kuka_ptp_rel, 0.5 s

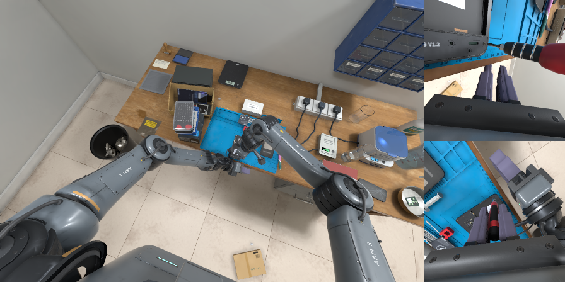R joints 60 12 -85 66 -76 -25 73, 486 -51 101, 0 0 -100, -92 39 0, 19. L joints 50 6 -127 52 13 13 -33, 435 -109 -13, 15 -80 -59, -6 -60 80, 12. Torso joints 529. Camera 213 19 886, 34 12 -93, 34 -94 0

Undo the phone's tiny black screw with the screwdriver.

R: PTP_REL {A1 -2.15, A2 -0.46, A3 3.85, A4 -1.00, A5 -1.53, A6 -3.30, A7 54.17}
R: GRIP(0.0)
L: PTP_REL {A1 0.08, A2 0.07, A3 -0.01, A4 0.20, A5 -0.01, A6 -0.10, A7 0.00}
